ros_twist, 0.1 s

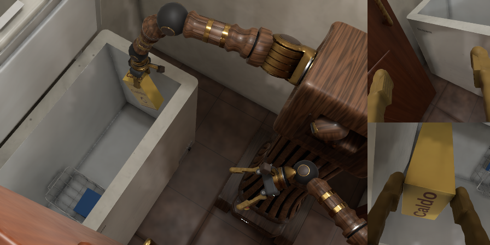R 131 -715 851, 0 -7 -100, 100 6 -1, 61. L 371 -163 1042, 58 -69 -42, -76 -64 0, 100. Camera 665 -163 2186, -32 -21 -93, -53 85 -1

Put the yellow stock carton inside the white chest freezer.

right_twist: {linear: {x: -0.041, y: 0.015, z: -0.057}, angular: {x: 0.03, y: -0.02, z: -0.07}}
right_gripper: {position: 0.055}
left_twist: {linear: {x: 0.000, y: 0.000, z: 0.000}, angular: {x: 0.00, y: 0.00, z: 0.00}}
left_gripper: {position: 0.100}
